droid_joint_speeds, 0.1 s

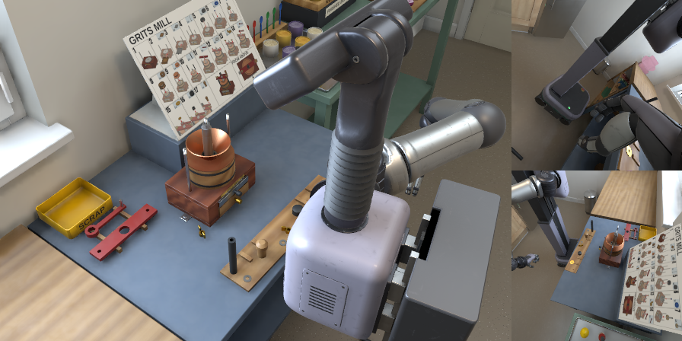R joints 79 133 62 77 -53 -88 -152, -15 -521 847, -1 -1 -100, 12 99 -1, 36, tips 13 15 105, 20 63 105, 5 64 105, -8 34 55. Torso joints 784. Base. Camera -55 506 1795, 32 -65 -69, -90 -44 -1

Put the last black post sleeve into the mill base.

[0.03, -0.02, -0.04, -0.04, 0.00, 0.01, -0.02, 0.55, 0.000, 0.000, 0.000, 0.000, 0.000, 0.000, 0.000, 0.000, 0.000, 0.000, 0.000, 0.000, -0.100, 0.000, 0.000, 0.00]
